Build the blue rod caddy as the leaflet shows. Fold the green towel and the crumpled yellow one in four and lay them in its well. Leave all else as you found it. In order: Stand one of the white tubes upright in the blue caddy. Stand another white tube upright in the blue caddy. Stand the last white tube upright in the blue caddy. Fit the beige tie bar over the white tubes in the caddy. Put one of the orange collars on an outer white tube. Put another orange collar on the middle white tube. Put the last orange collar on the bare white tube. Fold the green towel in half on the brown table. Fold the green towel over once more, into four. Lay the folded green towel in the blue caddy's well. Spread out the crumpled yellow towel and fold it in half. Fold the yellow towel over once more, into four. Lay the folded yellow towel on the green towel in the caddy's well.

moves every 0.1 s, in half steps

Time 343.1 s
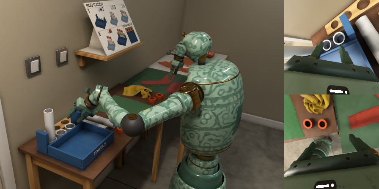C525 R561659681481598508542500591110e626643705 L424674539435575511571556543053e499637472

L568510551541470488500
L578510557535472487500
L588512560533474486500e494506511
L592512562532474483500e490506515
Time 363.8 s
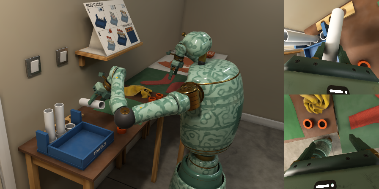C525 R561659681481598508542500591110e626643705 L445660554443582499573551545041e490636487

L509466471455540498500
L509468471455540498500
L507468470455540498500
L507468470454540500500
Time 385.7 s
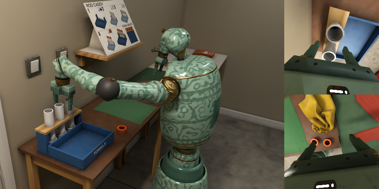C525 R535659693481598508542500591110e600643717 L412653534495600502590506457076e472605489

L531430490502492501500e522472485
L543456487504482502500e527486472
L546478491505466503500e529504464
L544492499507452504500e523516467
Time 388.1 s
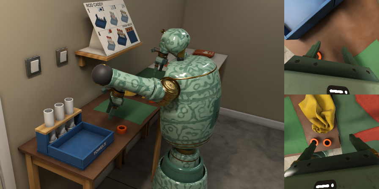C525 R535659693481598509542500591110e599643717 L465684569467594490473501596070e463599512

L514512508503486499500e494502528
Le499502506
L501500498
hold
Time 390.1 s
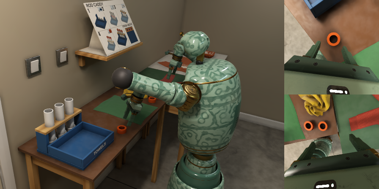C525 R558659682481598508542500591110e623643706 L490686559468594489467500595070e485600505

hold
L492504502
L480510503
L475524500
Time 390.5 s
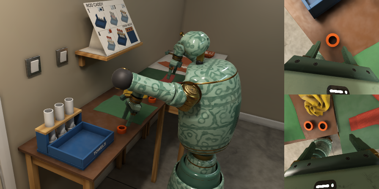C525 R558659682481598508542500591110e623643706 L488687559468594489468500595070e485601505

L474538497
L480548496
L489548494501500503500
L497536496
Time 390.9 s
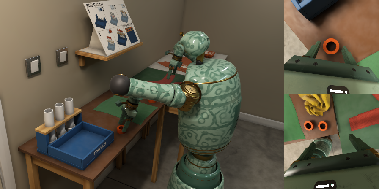C525 R558659682481598508542500591110e623643706 L483696558468594489467500595070e483608504

L501522498e495528497
L500510500500500500500
hold
hold
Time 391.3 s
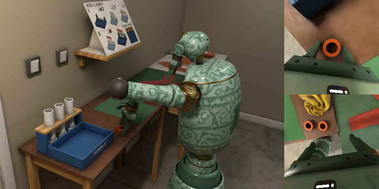C525 R558659682481598508542500591110e623643706 L483699558467594489467500594070e482612504

hold
L500500500500500500460
L500500500500500500460
L501500498500500500460
L501498498500500500490
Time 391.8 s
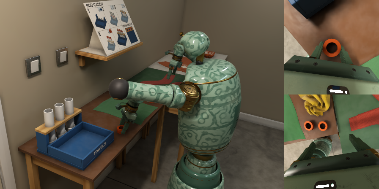C525 R558659682481598508542500591110e623643706 L483700558468594489467500594051e482612504

L501498498500500500490
L500500500500500500490
L500492500
L498476499
L488454493
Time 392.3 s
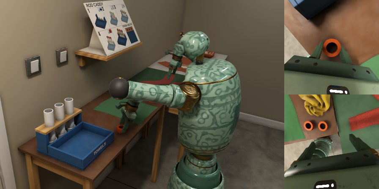C525 R558659682481598508542500591110e623644706 L483697558468594489467500595051e482610503

L474434486500502500500
L461420476500506500500
L448416469500506500500
L440416467498506499500
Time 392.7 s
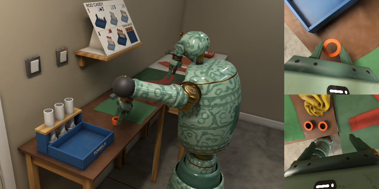C525 R558659682481598508542500591110e623644706 L475681554467594490471500596051e488604491

L440418467498506499500
L438418468499506502500
L436418467499506502500
L436420467500506500500
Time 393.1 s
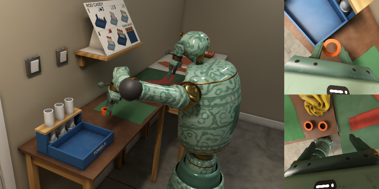C525 R558659682481598508542500591110e623644706 L461664547467594492475500597051e495601481

L432420470500506500500
L431422471497506501500
L431422471499506502500
L430424470499504502500
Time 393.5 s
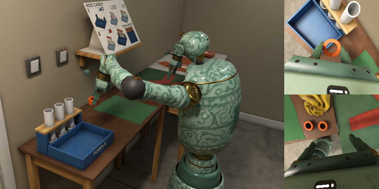C525 R558659682481598508542500591110e623644706 L446647540468594493480500598051e497599479

L430422470499504502500
L430426470499506502500
L430432470499506502500
L429454463499504502500
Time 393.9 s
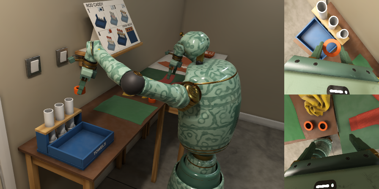C525 R558659682481598509542500591110e623643706 L430631534468594495484500599051e496595484

L428484456499506502500
L428514449499506502500
L426538443501506503500
L427548442501506503500
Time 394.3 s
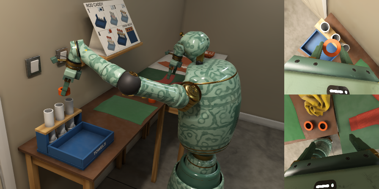C525 R558659682481598509542500591110e623644706 L415632523467594497489500599051e492599487

L432550442498506504500
L444542453498506504500
L459530466
L477518480499502502500
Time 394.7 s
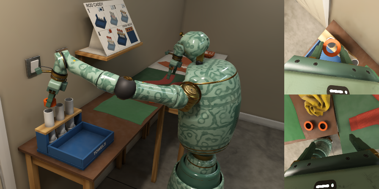C525 R558659682481598508542500591110e623644706 L402641513466594498493500600051e488604491

L492508493
hold
hold
hold
hold
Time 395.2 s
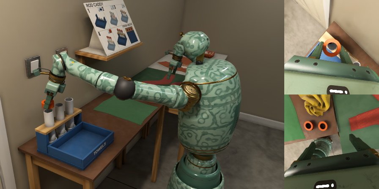C525 R558659682481598508542500591110e623643706 L401642512466594498493500600051e488605491

L499504502
L498508504
L498514504
L500520504
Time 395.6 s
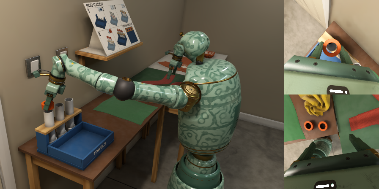C525 R558659682481598508542500591110e623643706 L401644513466594498493500600051e487606492

L501524503e498504495
L499524502e500504496
L500522500e500506496
L502526501
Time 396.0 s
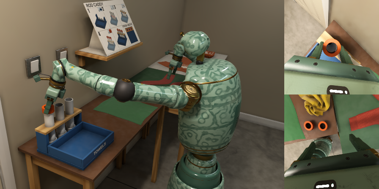C525 R558659682481598508542500591110e623643706 L401649513465594498493500600051e487607491

L500528500
L499532497
L498526499
L500518500
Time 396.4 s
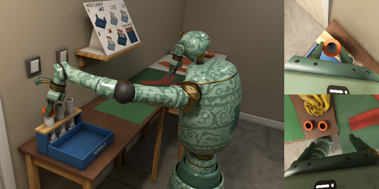C525 R559659682481598508542500591110e623643706 L401652513465594498493500600051e487609490

L498518499
hold
L498518499
hold
L498516499
L498508499
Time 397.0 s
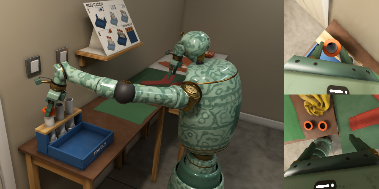C525 R559659682481598508542500591110e623643706 L401652513465594497493500600051e487609490

L498500499501500498513
hold
L500498500
hold
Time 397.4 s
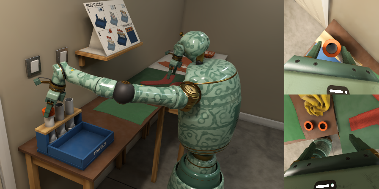C525 R558659682481598509542500591110e623643706 L400652513466594498493500600064e487609490

hold
hold
L505484498
L513468498
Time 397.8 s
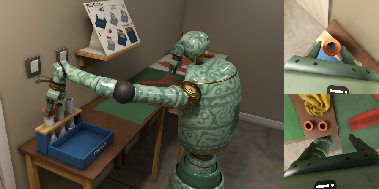C525 R558659682481598508542500591110e623643706 L401650513466594498493500600064e488608490

L527456497500502500500
L545456497500504500500
L560474515500508500500
L571496537502514501500
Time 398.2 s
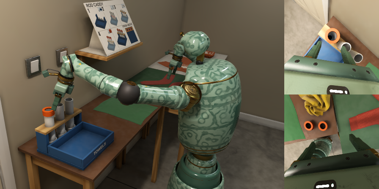C525 R558659682481598508542500591110e623643706 L411643515465594500498500600064e492606482

L572512560502518501500
L570520577502522501500e514504478
L568524583502524501500e508498489
L570524584502524501500
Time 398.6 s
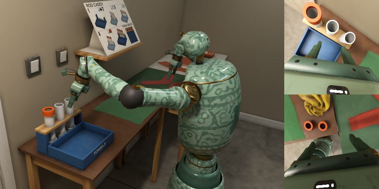C525 R558659682481598508542500591110e623643706 L426647531464593506514499599064e496607476

L570524584502524501500
L569526586504524502503
L569526586504524502500
L570524584502524501500
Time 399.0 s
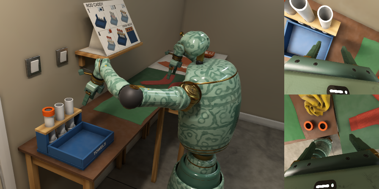C525 R558659682481598508542500591110e623643706 L441653550463592514531498595067e495607477

L572524585503526499500
L571524587504526502500e484490530
L570524584504524502500
L568524583502524501500
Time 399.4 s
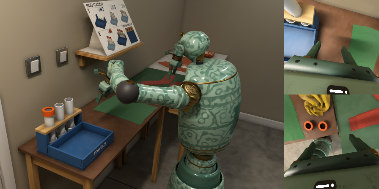C525 R558659682481598509542500591110e623643706 L456658568465591522548497588067e492605484

L570524584502524501500
L570524584504524502500
L571522582504524502500
L571522582504524502500
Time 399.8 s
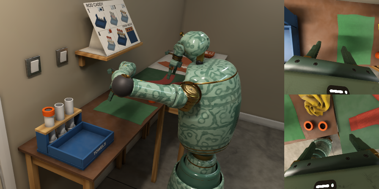C525 R558659682481598509542500591110e623643706 L471663586468590529563497578067e486604496

L570522584504524502500
L568522583502524501500
L568522583501524503500
L570524584503524504500
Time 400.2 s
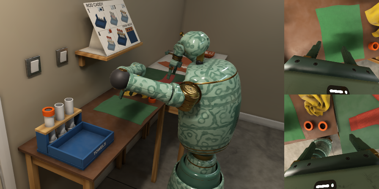C525 R558659682481598509542500591110e623643706 L486668605473590535576498565067e482604514

L571522582504524502500
L569522581504524502500e502506588
L569522581504524502500e506510588
L569522581503524504500
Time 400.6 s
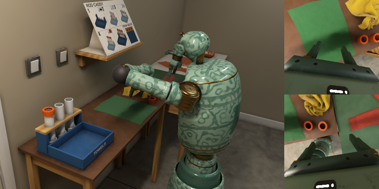C525 R558659682481598509542500591110e623643706 L502673622478589541586498551067e482606535

L568522583503524504500
L570522584504524502500
L569522581504524502500
L568522580504524502500
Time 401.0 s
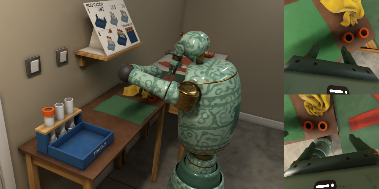C525 R558659682481598509542500591110e623643706 L517679641484588546594499534067e487612554

L565520577503522504500
L561518572503520504500
L547514556504516502500
L528510536502510501500
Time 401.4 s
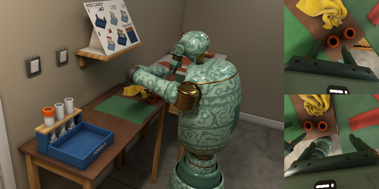C525 R558659682481598509542500591110e623643706 L529682654489587548598500522067e494617568

L511504517502506501500
L504500505
hold
hold
hold
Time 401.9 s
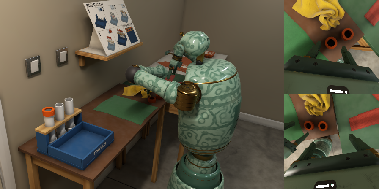C525 R558659682481598508542500591110e623643706 L530683656490586549598500520067e495619570

hold
hold
L498500499
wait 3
L500510504
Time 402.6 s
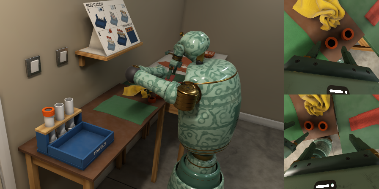C525 R558659682481598508542500591110e623643706 L529683656490586549598500520067e495619570

L499524511
L498538517
L498550517
L499552513
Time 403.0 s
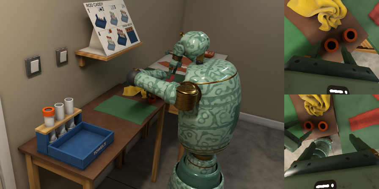C525 R558659682481598508542500591110e623643706 L529691659490587549598500520067e497625573

L501546507
L499534502
L499520502
L500510500
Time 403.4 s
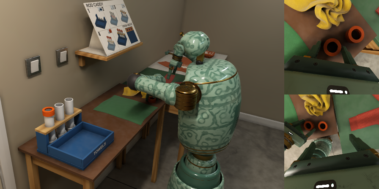C525 R558659682481598508542500591110e623643706 L529699660490586549598500520067e498631574

hold
hold
hold
L500498500500500500460
L500498500500500500460
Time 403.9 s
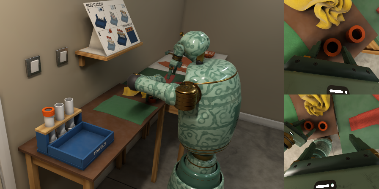C525 R558659682481598508542500591110e623643706 L529699660490586549598500520056e498631574

L503498499500500500460
L503498499500500500490
L500500500500500500490
L500500500500500500490
